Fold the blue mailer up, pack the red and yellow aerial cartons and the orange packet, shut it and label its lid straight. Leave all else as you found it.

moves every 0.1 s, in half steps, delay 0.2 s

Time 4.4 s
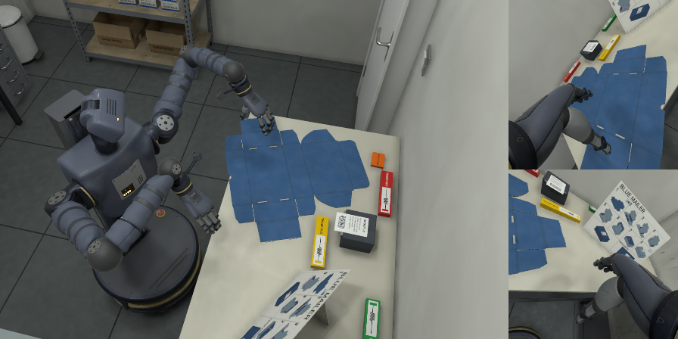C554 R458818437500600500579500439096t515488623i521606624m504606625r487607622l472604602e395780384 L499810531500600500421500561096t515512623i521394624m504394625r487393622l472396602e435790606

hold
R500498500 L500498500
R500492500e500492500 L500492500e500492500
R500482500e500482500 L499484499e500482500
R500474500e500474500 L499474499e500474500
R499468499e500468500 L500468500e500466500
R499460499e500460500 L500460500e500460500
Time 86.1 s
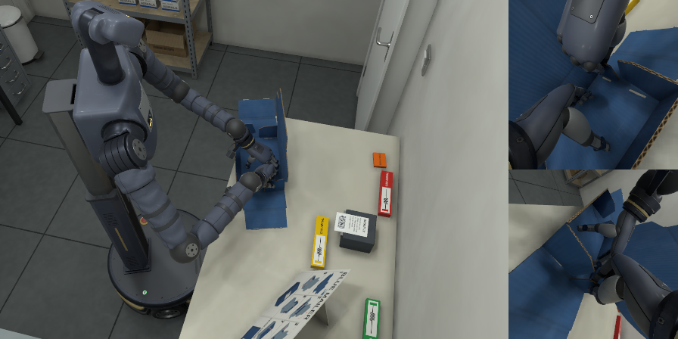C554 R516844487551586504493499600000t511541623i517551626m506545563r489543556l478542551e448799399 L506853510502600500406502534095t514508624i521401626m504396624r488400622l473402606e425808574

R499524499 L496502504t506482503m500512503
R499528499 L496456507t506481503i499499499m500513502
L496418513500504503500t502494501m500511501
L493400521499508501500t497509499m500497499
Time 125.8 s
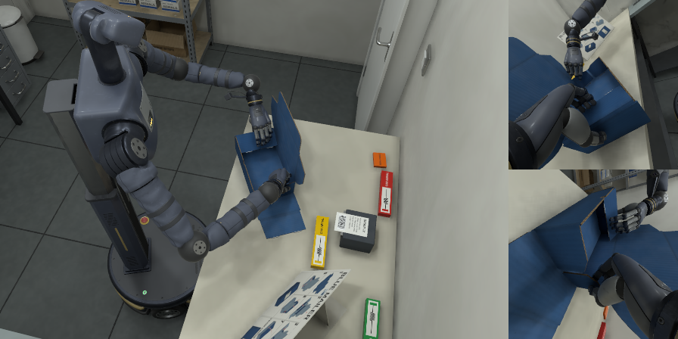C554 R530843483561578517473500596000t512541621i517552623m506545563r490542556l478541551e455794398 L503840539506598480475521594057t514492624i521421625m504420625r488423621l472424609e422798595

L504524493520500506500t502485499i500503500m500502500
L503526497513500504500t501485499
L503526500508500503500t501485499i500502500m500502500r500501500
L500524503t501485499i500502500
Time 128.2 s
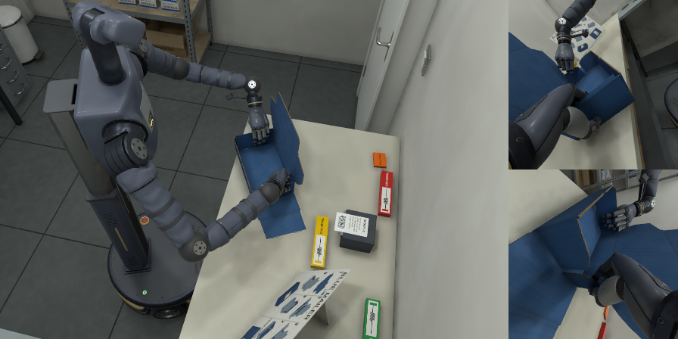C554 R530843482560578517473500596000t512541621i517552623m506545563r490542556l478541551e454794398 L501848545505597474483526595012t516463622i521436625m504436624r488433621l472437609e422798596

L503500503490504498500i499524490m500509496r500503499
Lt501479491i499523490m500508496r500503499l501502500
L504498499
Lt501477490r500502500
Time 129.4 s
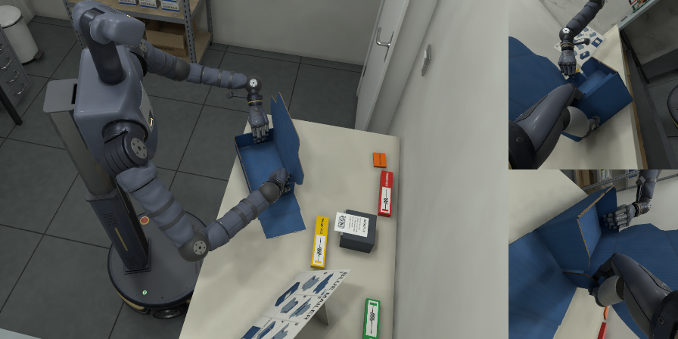C554 R530843483561578517473500596000t512541621i517552623m506545563r490542556l478541551e454794398 L500848546505594468486533593004t514461622i516441624m504442623r488441620l473440609e422798595

L501498499492500500500i502523489r500502500l500502499
hold
hold
Lt502473487r500503499
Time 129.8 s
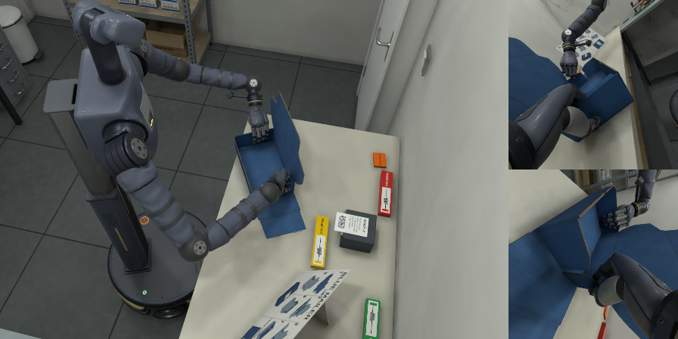C554 R530843483560578517473500596000t512541621i517552623m506545563r490542556l478541551e454794398 L501848546505594465486535592005t515461622i519441624m505442623r488442621l473441609e422799594

hold
Rt506523489i505477487 L503500500496502499500
R499516499t502508497i502492497 L504500499506502500500
R501512499t500499500i500501500 L503500497517502503500
R503508500t500498500i499502500 L503502497523502503500
R501502501t501497500i499503500 L504504496525502503500t500475488
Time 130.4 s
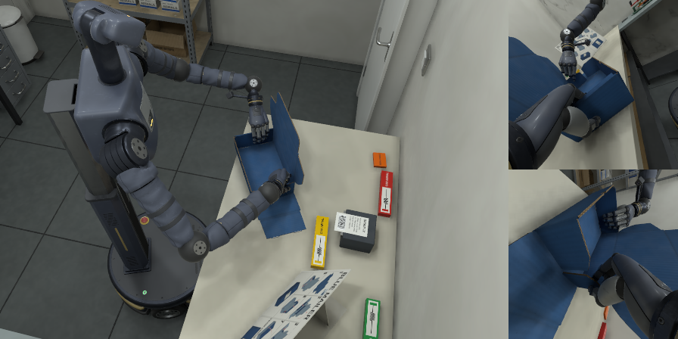C554 R530843482560578517473500596000t512541621i517553623m506545563r490542556l478541551e454794398 L501848546505595468486532594004t515461622i519442624m505442623r488443620l473441609e423798594

R497496506t501497500i500504500 L501504496525502503500
R494492508t502490501i499510501m500499505r500500503l500499501 L499502499524502502500t501472487i500525488m500508497r500502499
R493490513t503488502i499509502m500499504r500499504l500498505 L497504500516500502500
R490484513t503491502i499507502m500499507r500498507l500499504
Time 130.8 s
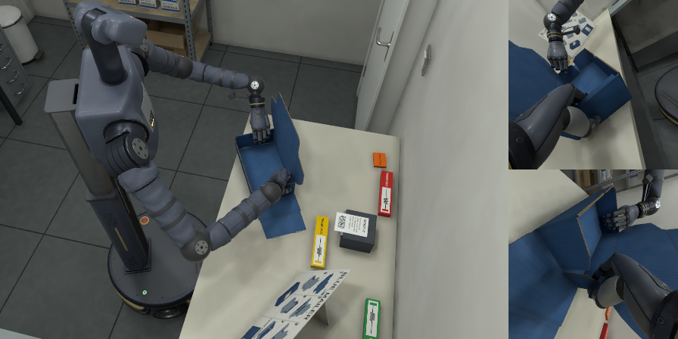C554 R531844483559579516473500596000t512537622i517556623m506545563r490542556l478541551e455794398 L501848546502599486487514598003t515461622i519442624m505443622r488444620l473442608e425796596

R484466504t501497502m500500504l500499503 L499504501
R479446495i499502500m500501504r499500503l500500502 Lt500470485i499523488r500501500
R470442504504506504500t500501500m500500502r500500502
R463450519507512510500m500500502r500500502l501500502
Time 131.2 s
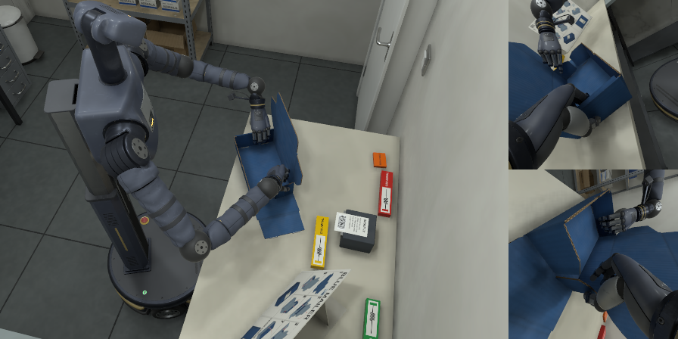C554 R529841485559579516473500596014t515526624i516566625m507543569r490540562l478540555e455793397 L501848546501600493487507599003t515462623i521443624m504444623r488445620l473442608e426795596

R458468540511518517500m500500502r500500502
R458482557514524520500m500500502l501500502
R455490566515526521500
R454490564515526521500
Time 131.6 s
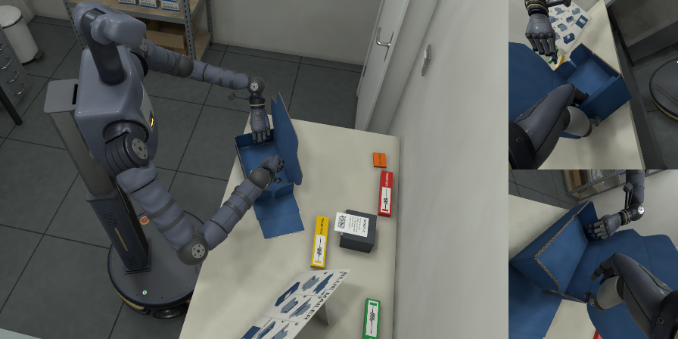C554 R520829488555582516481494598014t515527624i515567625m507544572r490540565l479539558e453794395 L501848546501600493487507599003t515461623i520443624m504444623r488445620l473442608e426795596

R455490563514526523500
R455490563514526523500
R454492564515526521500
R455490563514524520500
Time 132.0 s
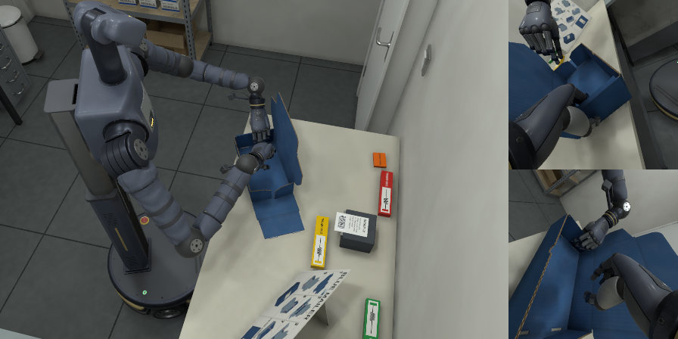C554 R510827502544589515503482598014t515527624i515567625m507543573r490541566l479540559e449802406 L501848546501600493487507599003t515461623i520443624m504444623r488445620l473442608e426795596

R455490563514524520500e459538573 Lt500471486r501502499
R455490563515526521500e455536574
R455492563515526521500e469522560
R455492563514526520500e487510546
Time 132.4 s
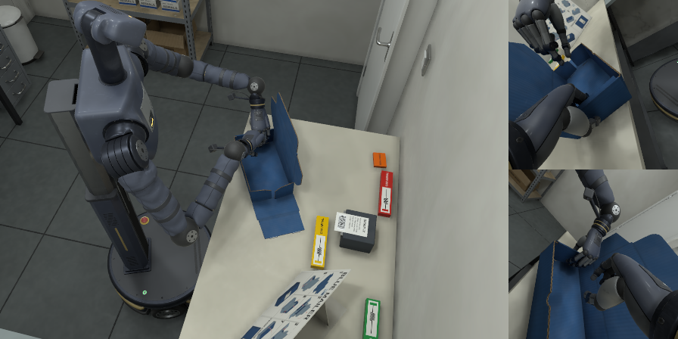C554 R500825516532593518524474593014t515527624i515567625m507543573r490541566l479540559e442811420 L501848546501600493487507599003t515461623i520443624m504444623r488445620l473442608e426795596

R455492563514526520500e494506542
R458492557514524520500e497504540
R474494536510514513500e498502524
hold
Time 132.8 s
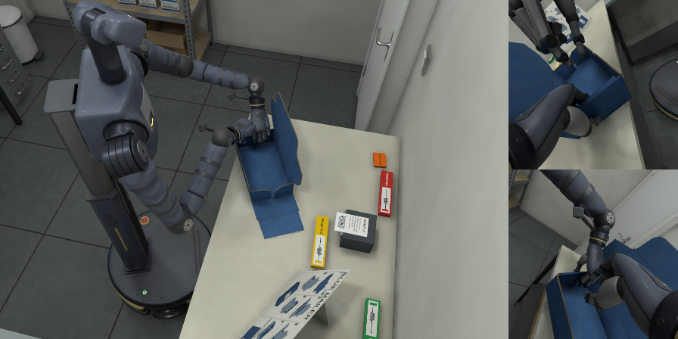C554 R489823530521595523547470583014t515527624i515567625m507543573r490541566l479540559e437814431 L501848546501600493487507599003t515462623i520443624m504444623r488445620l473442608e426795596

hold
hold
hold
hold
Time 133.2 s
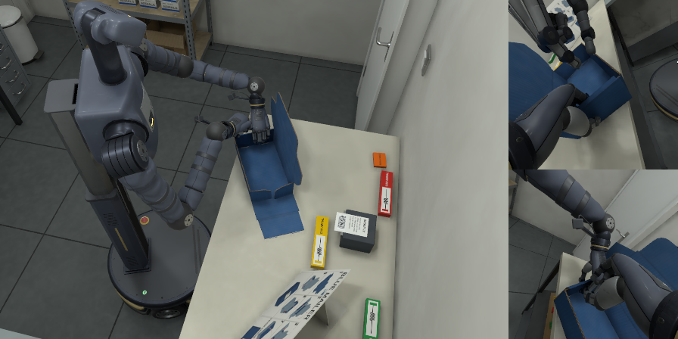C554 R486822535517595526554469579014t515527624i515567625m507543573r490541566l479540559e437814435 L501848546501600493487507599003t515462623i520443624m504444623r488445620l473442608e426795596

R499500501
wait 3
Rt505501501i500504501m499500502
Rt529514497i499521501m499499514r500499507l500500501
Rt547533485i501547492m497528545r499507532l499500516
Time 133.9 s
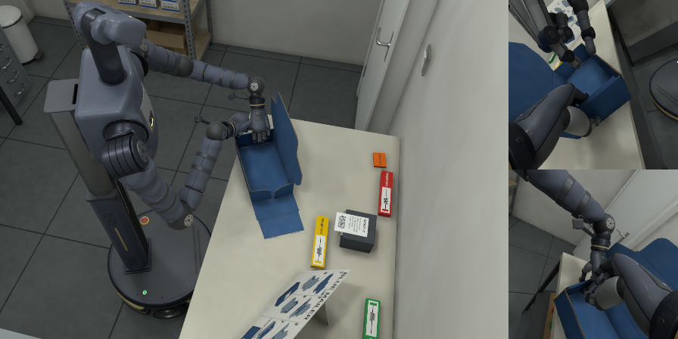C554 R486822535517595526553469579014t515527624i515567625m507543573r490541566l479540559e437815435 L501848546501600493487507599003t515462623i520443624m504444623r488445620l473442608e426795596

Rt544550468i506560478m497581544r494547553l492520540
Rt518557458i510548476m497601513r494592531l483562537
Rt493547463i509528480m501574485r494589499l480576510
Rt486527479i506511490l488556487
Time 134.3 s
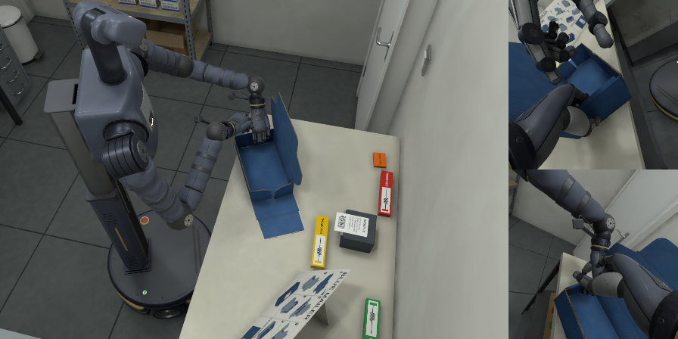C554 R486822535517595526553469579022t563558610i516615618m503574622r489550604l478541580e437815435 L501848546501600493487507599003t515462623i520443624m504444623r488445620l473442608e426795596

Rt491508495i502500500m501506495l497522487 Lt499471486i499524488m500506498
Rt498493506i495477518m500480512r500494504l500504497
Rt495479513i491445529m500432515r502454517l501485510
Rt485466512i492426522m501405482r505413497l511442510 Li498522489
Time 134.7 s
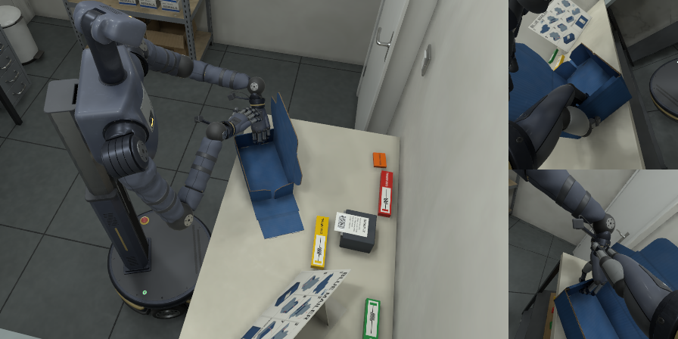C554 R486822535517595526553469579027t559603574i525642599m504648608r483638604l459616591e437815435 L501848546501600493487507599003t515462623i520443624m504444623r488445620l473442608e426795596

Rt473458502i498433506m502426456r506418459l517425479
Rt473463495i501460497m501468458r505456450l514445461
Rt481478494r502489468l509481466 Li499524488
Rt490488496m501498493l503498487
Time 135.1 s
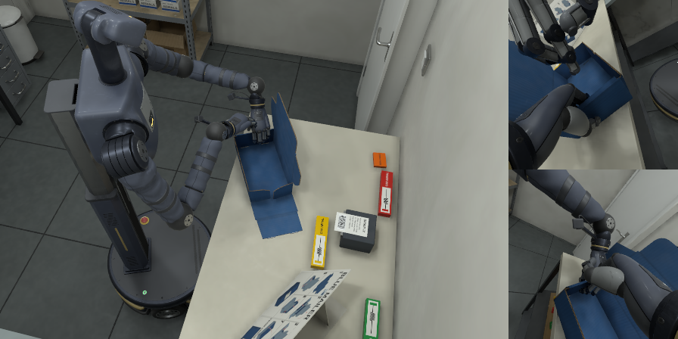C554 R486822535517595526553469579000t541570588i516566628m505550597r488551600l469557598e437815435 L501848546501600493487507599003t515462623i520443624m504444623r488445620l473442608e426795596

Rt496497497i500495499m501500495r500499496l501500494
R507514510500502500500t498497498i500496499l500501496 Li498522488
R519538531500506500500i500499500l500501497
R521550536500506500500t499499500r500500499
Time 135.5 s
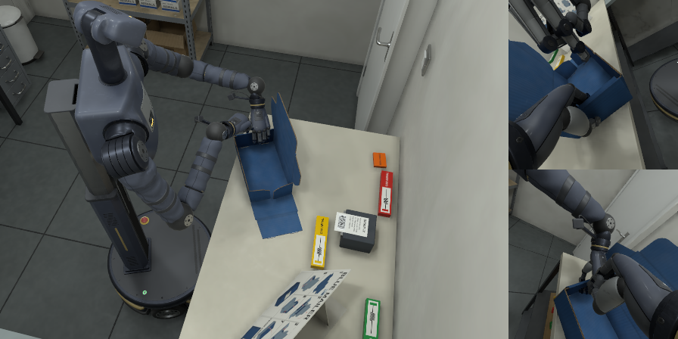C554 R486822535517595526553469579000t523546581i517549625m506543576r490540568l478538563e437815435 L501848546501600493487507599003t515462623i522444624m504444623r488445620l473442608e426795596

R511546520
R504538504
R501532499 L499508501
R500530497
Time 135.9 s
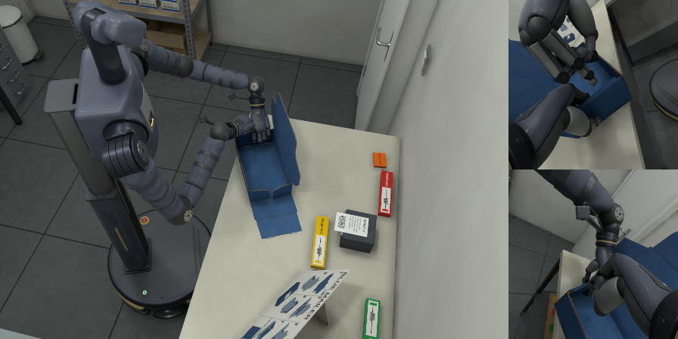C554 R489831540518595525556469577000t521544580i517547624m506544574r490540566l478539560e436815439 L501848546501600493487507599003t515462623i521444624m504444623r488445620l473442608e426795596

R500542497 L499510501
R500546497
R500546497 L500510500
Ri500503501
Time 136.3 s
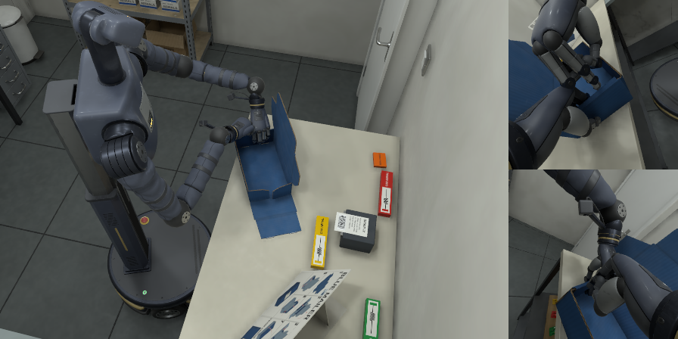C554 R489833540520594528555466576000t521544580i517547624m506544574r490540566l478539560e434815438 L501848546502600493487507599003t515462623i521444624m504444623r488445620l473442608e426795596

hold
Ri499503501
Ri499504501
hold
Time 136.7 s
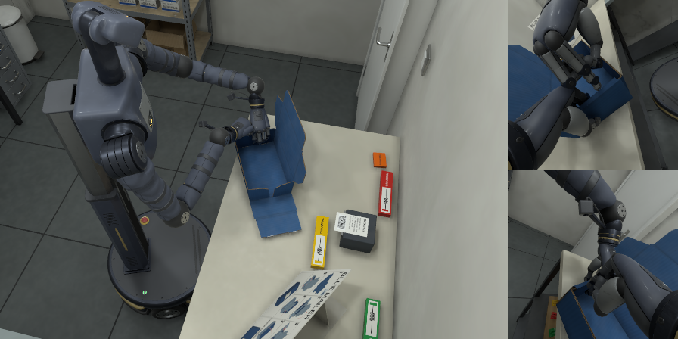C554 R489834541520594528555465576000t521544580i517547624m506544574r490540566l478539560e434815438 L501848546502600494487507599003t515462623i521444624m504444623r488445620l473442608e426795596

hold
R503554497 L500510497506502503500
R501562496 L500510497511502506500
R502564493
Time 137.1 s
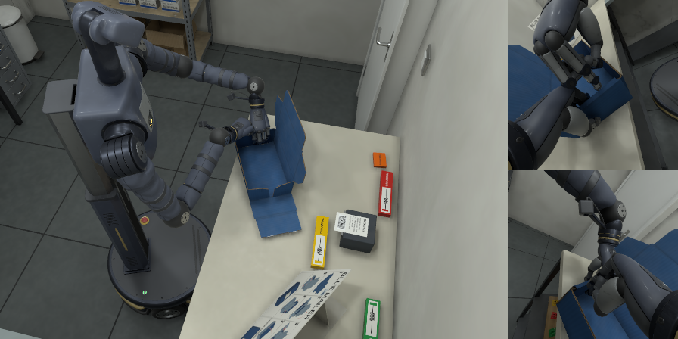C554 R489834541520594528555465576000t521544580i517547624m506544574r490540566l478539560e434815438 L501849546502600494487507599003t515462623i521444624m504444623r488445620l473442608e426795596

R507504502499500501500 L506504503496500499500
R507502504i499505501
Ri499504501
Ri500503501
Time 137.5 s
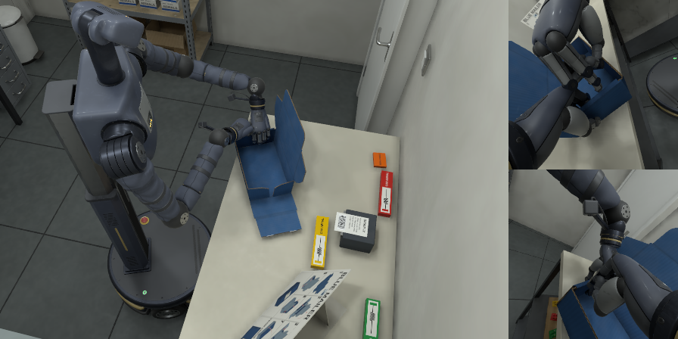C554 R489834540520594529555465576000t521544580i517548624m506544574r490540566l478539560e434816437 L501849546501600498486502599003t515462623i521443624m504444623r488445620l473442608e427795596

Lt500471486m501508496r500503499
R501506499
R501514499i499501500
R500522500i499501500
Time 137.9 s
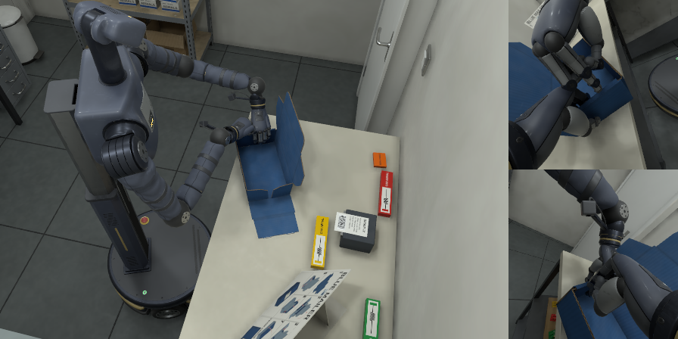C554 R490834541520593529555464576000t521544580i517549625m506544574r490540566l478539560e434816438 L502849546501600497486503599003t514462623i521443624m504443624r488444620l473442608e427795596

R500528497i499502501
R500532497i500502501 Lt500482493i499514494m500505498r500502499
Ri499502501 Lt500497499i500502499m500501500r500501500
Lt500501500i500499500m500499500r500499500l500499500
